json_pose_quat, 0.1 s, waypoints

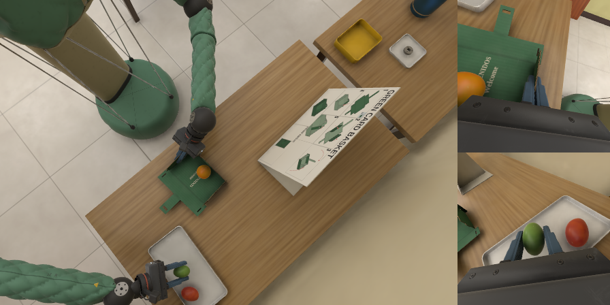R 848 -550 844, 63 51 -58, 63 -78 0, 39. L 621 -228 803, -17 -72 -67, -97 23 0, 1. Camera 847 -243 1759, -7 14 -99, 87 50 0
{"right": {"position": [0.848, -0.550, 0.844], "rotation": [0.154, -0.838, -0.295, -0.433], "gripper": 0.039}, "left": {"position": [0.621, -0.228, 0.803], "rotation": [0.318, 0.565, -0.718, 0.253], "gripper": 0.001}}

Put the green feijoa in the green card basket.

{"right": {"position": [0.782, -0.450, 0.869], "rotation": [0.194, -0.803, -0.392, -0.404], "gripper": 0.030}, "left": {"position": [0.621, -0.229, 0.802], "rotation": [0.313, 0.569, -0.718, 0.250], "gripper": 0.000}}
